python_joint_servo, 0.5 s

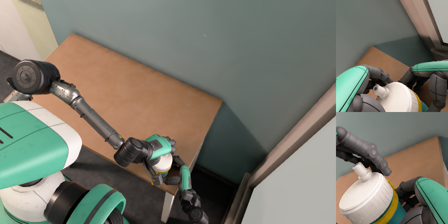R joints -48 45 54 134 131 -49 5, 361 -259 887, 1 93 -36, 100 -1 0, 57, tips 16 10 125, 21 82 126, 4 81 125, -12 79 122, -28 77 109. L joints 142 -14 -94 93 88 -73 91, 356 -253 956, 0 0 -100, -93 37 0, 88, tips 15 5 125, 21 -98 125, 4 -99 125, -13 -99 122, -28 -98 106. Torso joints 140. Base. Camera 39 -400 1856, 47 20 -86, 48 -88 5
right.servo_j([-0.830, 0.792, 0.947, 2.341, 2.291, -0.852, 0.089])
right.gripper.move(0.057)
right.move_thumb(0.016, 0.010, 0.125)
right.move_index(0.021, 0.082, 0.126)
right.move_middle(0.004, 0.081, 0.125)
right.move_ring(-0.012, 0.079, 0.122)
right.move_little(-0.028, 0.077, 0.109)
left.servo_j([2.484, -0.244, -1.635, 1.630, 1.527, -1.281, 1.580])
left.gripper.move(0.088)
left.move_thumb(0.015, 0.005, 0.125)
left.move_index(0.021, -0.098, 0.125)
left.move_middle(0.004, -0.099, 0.125)
left.move_ring(-0.013, -0.099, 0.122)
left.move_little(-0.028, -0.098, 0.106)
torso.move(0.140)
base.move(0.000, 0.000, 0.000)

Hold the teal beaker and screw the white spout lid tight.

right.servo_j([-0.830, 0.792, 0.946, 2.339, 2.291, -0.853, 0.088])
right.gripper.move(0.042)
right.move_thumb(0.018, 0.051, 0.115)
right.move_index(0.021, 0.059, 0.122)
right.move_middle(0.004, 0.067, 0.123)
right.move_ring(-0.012, 0.074, 0.121)
left.servo_j([2.472, -0.281, -1.619, 1.589, 1.529, -1.362, 1.663])
left.gripper.move(0.055)
left.move_thumb(0.015, -0.010, 0.125)
left.move_index(0.021, -0.086, 0.126)
left.move_middle(0.004, -0.092, 0.125)
left.move_ring(-0.013, -0.088, 0.122)
left.move_little(-0.027, -0.090, 0.109)
